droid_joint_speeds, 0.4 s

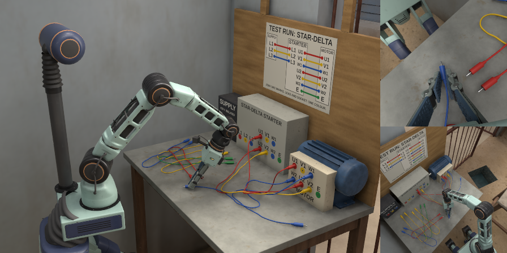R joints 19 35 23 99 -2 76 -156, 407 34 24, -46 17 -87, 34 94 0, 12. Torso joints 214. Base. Camera -121 -1508 949, 29 87 -38, 95 -32 -1

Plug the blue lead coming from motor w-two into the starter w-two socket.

[0.04, -0.15, 0.01, -0.01, 0.09, 0.08, 0.08, 1.00, 0.000, 0.000, 0.000, 0.000]
